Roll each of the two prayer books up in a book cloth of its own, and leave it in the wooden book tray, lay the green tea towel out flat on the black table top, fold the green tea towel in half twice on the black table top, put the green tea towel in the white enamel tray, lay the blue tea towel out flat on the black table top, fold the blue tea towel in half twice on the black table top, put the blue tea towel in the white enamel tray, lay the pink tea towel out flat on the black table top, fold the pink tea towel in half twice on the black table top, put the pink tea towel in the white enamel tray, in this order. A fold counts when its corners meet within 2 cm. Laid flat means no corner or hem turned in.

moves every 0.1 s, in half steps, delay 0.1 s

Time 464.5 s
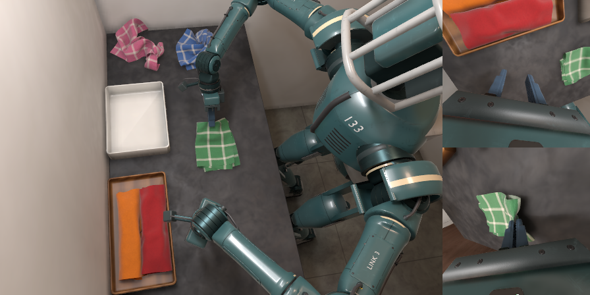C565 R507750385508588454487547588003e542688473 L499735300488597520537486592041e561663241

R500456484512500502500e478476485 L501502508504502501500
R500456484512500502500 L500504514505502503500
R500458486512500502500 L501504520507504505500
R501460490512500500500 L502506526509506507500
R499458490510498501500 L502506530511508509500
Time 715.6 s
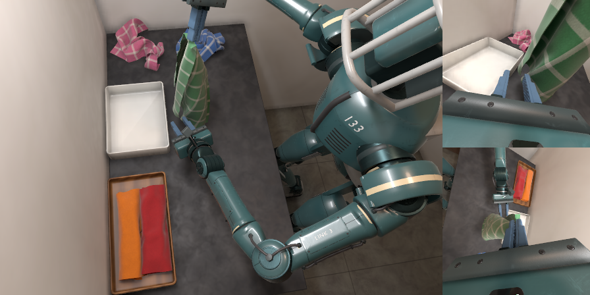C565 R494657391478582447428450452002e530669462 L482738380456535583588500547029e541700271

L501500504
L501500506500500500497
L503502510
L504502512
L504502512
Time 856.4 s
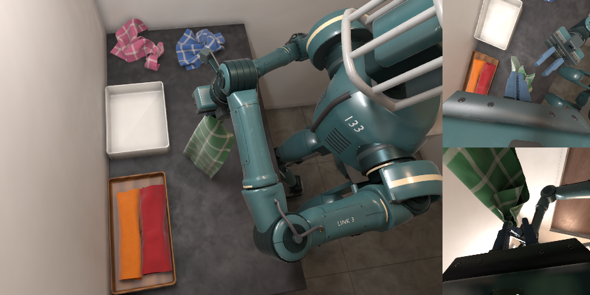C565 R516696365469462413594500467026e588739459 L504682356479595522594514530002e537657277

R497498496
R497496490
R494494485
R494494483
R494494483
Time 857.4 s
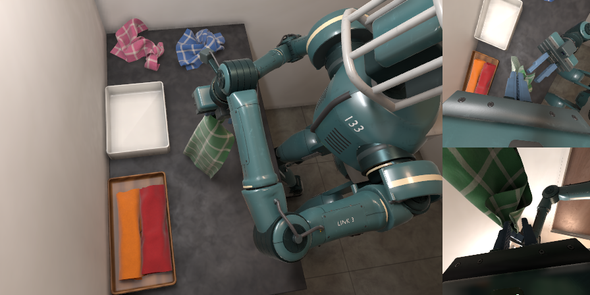C565 R513693358469462413594499467023e579739458 L504682356479595522594514530002e537657277

hold
hold
R500500500500500500497
hold
R500498500500500500492
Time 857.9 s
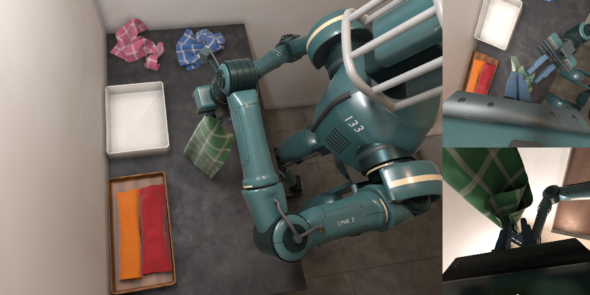C565 R513693358469462413594499467020e578739458 L504682356479595522594514530002e537657277

hold
hold
R500502500500500500495
hold
R500500500500500500497
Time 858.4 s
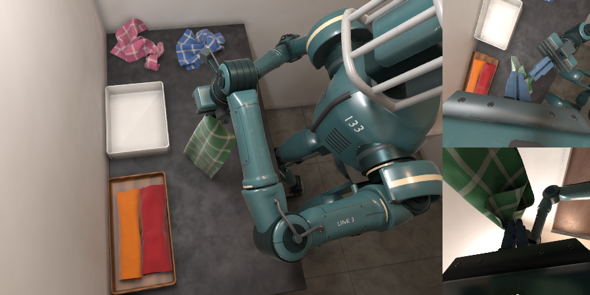C565 R513693358469462413594499467004e578739458 L504682356479595522594514530002e537657277

hold
hold
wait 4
L500498500500500500510
hold
L500498500
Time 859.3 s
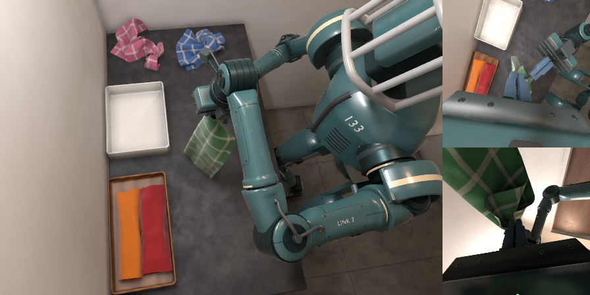C565 R513693358469462413594500467002e578739458 L504681356479595522594514530012e537656277

R500500502 L500498500498500498508
R500500502500500502500
L500498500500500500505
L500496498
L500494498
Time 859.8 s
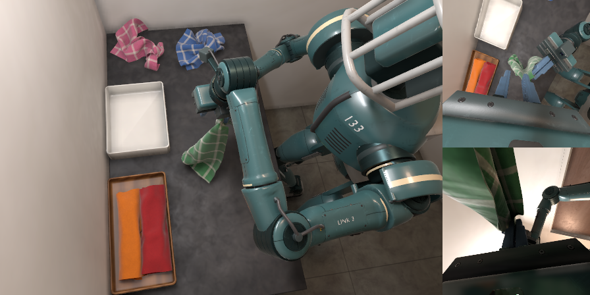C565 R513693358469462413594500467002e579739457 L504681356480596521594513530025e537656278

R501498504502502500500 L499494496
R499496506504502501500 L501494494500500500504
R495496511504500501500 L502490488
R494494517506500501500 L502488484
R493492521508500501500 L502486482502498498500
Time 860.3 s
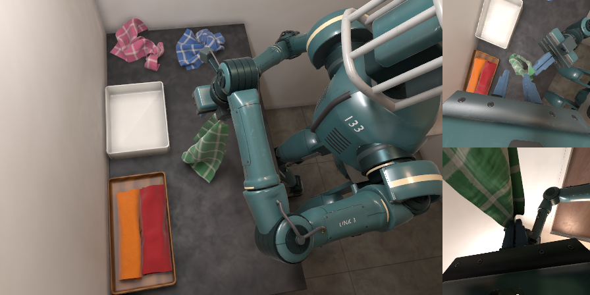C565 R512692360469465412594502466002e577736462 L505678353480596521594513530029e538655276

R491490523510500503500 L503484479502498498503
R489490526512500502500 L503484477
R488488528512500502500 L505484477502498500500
R488488530512500502500 L505486477
R488488530514500502500 L503486477502498498500
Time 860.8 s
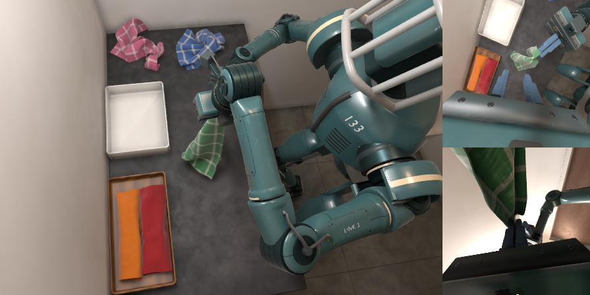C565 R509689368470475408594508467002e574725471 L506674348480595523594512532032e540654271

R489488526515500504500 L502488482
R489488524515500504500 L502490486502500500503
R489490524515500504500 L502492488502500500500
R491488519513498506500 L501496492502498500500
R492488515513498506500 L500500498504498499500
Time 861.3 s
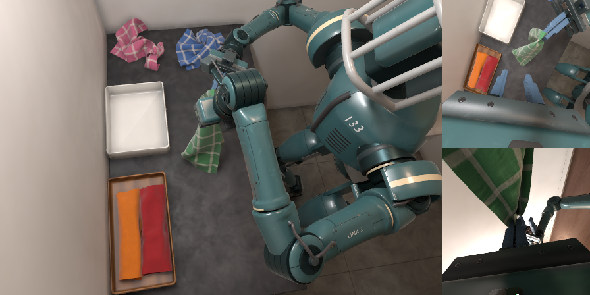C565 R507685374471487405594517469002e572714479 L506672344481595524594510533035e542654268

R492488515513500506500
R492488513515500506500 L500504500504500499500
R494488513515498508500 L500506500504500501500
R494488513515498510500 L498508500504498501500
R492486513516498512500 L498510502504498501500
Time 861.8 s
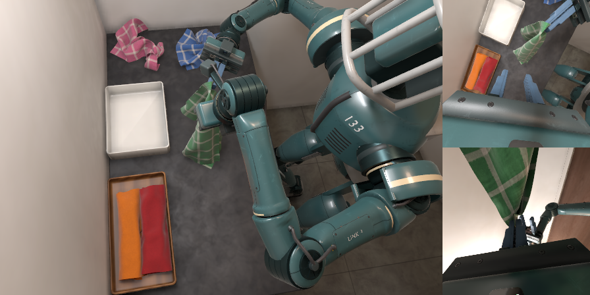C565 R505682378472498404592527473002e569704483 L506673344480594528593510534035e542656266

R492486513518498512500 L498512502504500501500
R491486511518498512500 L500514500506500503503
R491486511518496514500 L500514500506498503500
R491484511520496513500 L498514500506498501500
R491484511520496513500 L498518502506500501500
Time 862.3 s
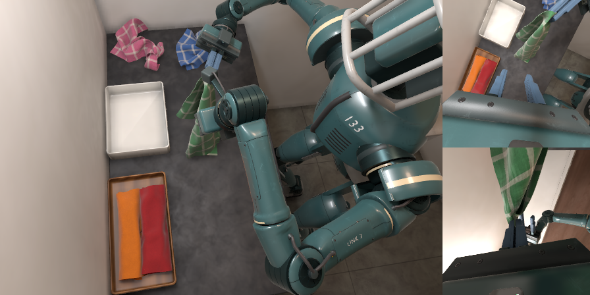C565 R503678381474511404589542481002e566696485 L506677344478592532593509536038e542660264

R493484511518494516500 L498518502508500503500
R493484511518494516500 L498518502508500503500
R491484511520494515500 L498520502506498503500
R491482509520492515500 L498522502506498503500
R493482509520492515500 L496524501508500503500
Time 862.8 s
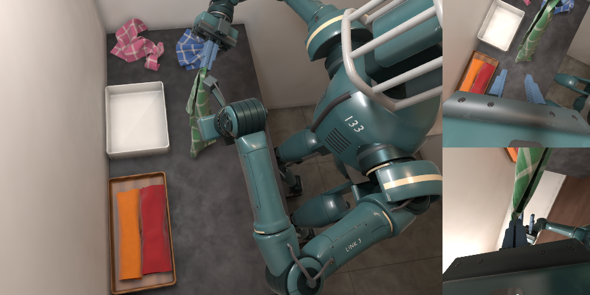C565 R500674384477525406582557495002e560694483 L505682345475589538592509537038e544665260

R493484509520492515500 L496522503508500503500
R493484509519490518500 L498522502508500503500
R493484509519488518500 L498522502508500503500
R493484507518488516500 L498524502508500503500
R493484507518490516500 L498524502508498503500
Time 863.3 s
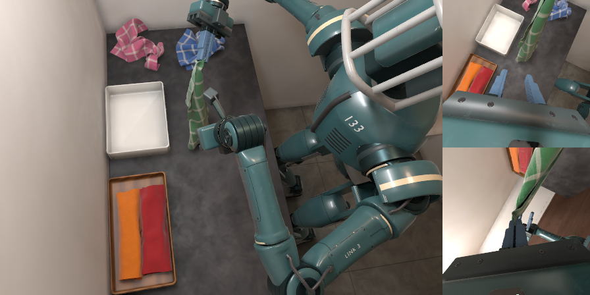C565 R498669387481540410571569516002e552692479 L505689345473584546592509538038e545672256

R493484509518490516500 L498524502508498503500
R493484509518488514500 L498522502508500503500
R493484507516486514500 L498522500508500503500
R493484507516488514500 L496522501506500503500
R495486507516488512500 L498522502507500505500
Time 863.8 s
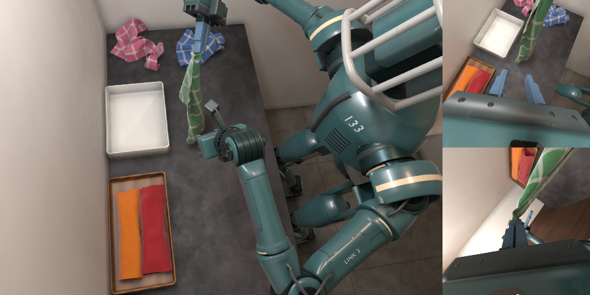C565 R497665389484550415560573532002e544689474 L504694346470580552591508540038e548678253

R495486507514488512500 L498522502506500503500
R495488505514488512500 L498522502508500503500
R495488507514488512500 L498520502506500503500
R495488507514488510500 L498518500506498503500
R495488507511488509500 L498516502506498501500
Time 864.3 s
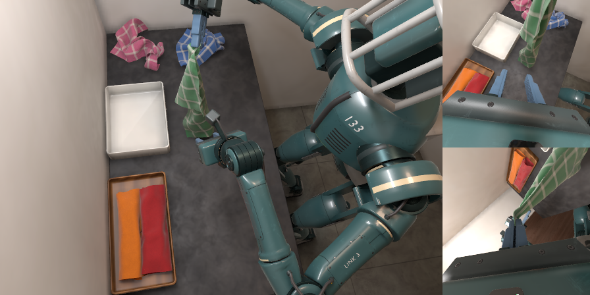C565 R495661391488559421547574548002e538685470 L504700347467576557591509541038e550684250

R495490505511488509500 L498518502506500501500
R497490505509490509500 L498516502
R496490503509492507500 L498514500504500501500
R497492505507492505500 L498510500505500503500
R496494503507492505500 L500510500504500501500
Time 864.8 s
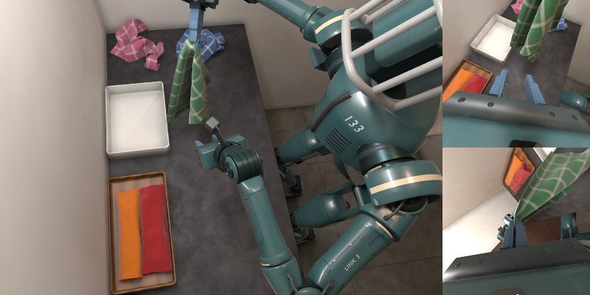C565 R494659392491566425536572559002e534681466 L503704347466572560591508541038e552687249

R498494502505494505500 L500508502
R498496502505496503500 L498506500502500502500
L498504500
L500502500
hold
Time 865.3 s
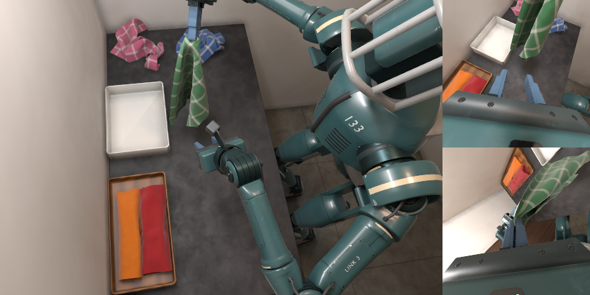C565 R494658392492567427533571562002e532680465 L503705347465571562591508541038e553689248

R500498500500498500500
hold
R500500500
hold
hold
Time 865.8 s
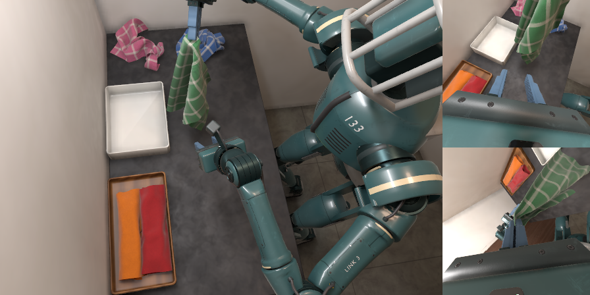C565 R494658392492567427533571562002e532680464 L503705347465571561591508541038e553689248

hold
hold
hold
hold
hold
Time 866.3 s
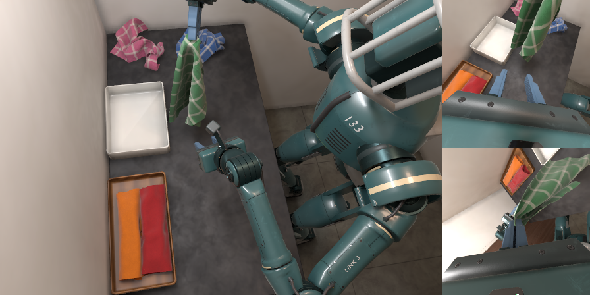C565 R494658392492567427533571562002e532680464 L503705347465571561591508541038e553689248

hold
hold
hold
hold
hold
